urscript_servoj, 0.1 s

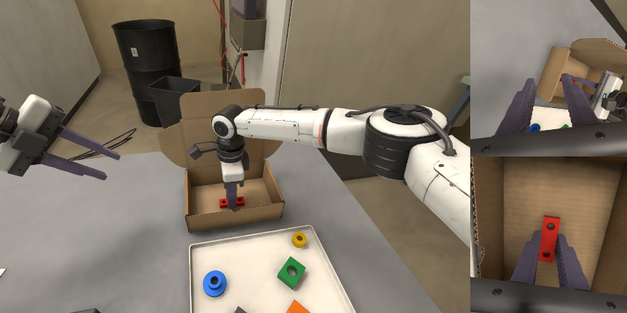R joints 86 11 -104 59 94 -76 -40, 566 -77 25, 0 0 -100, 100 -3 0, 23. L joints 102 57 -102 90 121 -58 60, 560 199 208, 25 -56 -79, 49 -63 61, 40. Torso joints 355. Base. Head -10 40. Camera 152 -15 535, 76 -13 -64, -17 -98 0
servoj([1.5046, 0.1858, -1.8071, 1.0255, 1.6430, -1.3257, -0.6986]) # right
rq_move(209) # right
servoj([1.7829, 0.9862, -1.7734, 1.5671, 2.1039, -1.0110, 1.0495]) # left
rq_move(175) # left
set_torso([0.355])
set_base([0.000, 0.000, 0.0000])
set_head([-0.1752, 0.6964])

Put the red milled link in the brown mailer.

servoj([1.4940, 0.1861, -1.8127, 1.0273, 1.6368, -1.3124, -0.6970]) # right
rq_move(147) # right
servoj([1.7853, 0.9872, -1.7727, 1.5684, 2.1040, -1.0126, 1.0510]) # left
set_head([-0.1737, 0.6948])
